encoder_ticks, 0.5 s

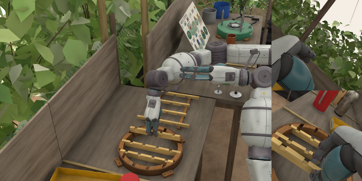R joints 118 22 -80 74 101 -59 -29, 864 88 75, -1 6 -100, 25 97 6, 7, tips 22 42 153, 34 71 154, 9 70 154. L joints 89 37 -24 142 10 -92 112, 694 151 454, 81 -55 -19, -58 -76 -29, 119, tips 21 13 152, 30 -130 154, 6 -130 154. Torso joints 291. Camera 769 1303 1123, 12 -82 -55, -99 -11 -5
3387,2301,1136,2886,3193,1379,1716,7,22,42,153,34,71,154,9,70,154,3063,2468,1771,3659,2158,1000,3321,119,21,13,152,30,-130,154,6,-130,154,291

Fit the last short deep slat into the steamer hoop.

3377,2298,1146,2877,3207,1371,1678,0,22,54,149,33,65,152,9,64,152,3062,2468,1771,3659,2159,1001,3321,119,21,13,152,30,-130,154,6,-130,154,291
